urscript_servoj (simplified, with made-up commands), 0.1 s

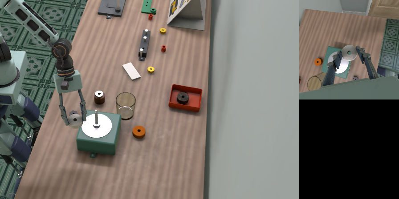R joints 58 2 34 125 -36 38 -109, 393 -268 1103, 17 -45 -88, -93 -36 0, 56. Torso joints 400. Base. Camera 617 -1240 2388, 4 65 -76, 100 2 7
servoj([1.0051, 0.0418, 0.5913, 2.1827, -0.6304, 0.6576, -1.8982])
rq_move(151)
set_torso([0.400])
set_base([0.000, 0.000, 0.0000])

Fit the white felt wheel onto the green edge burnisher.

servoj([0.9514, 0.0451, 0.6304, 2.1033, -0.5906, 0.7250, -1.9501])
rq_move(169)
set_base([0.000, 0.000, 0.0002])
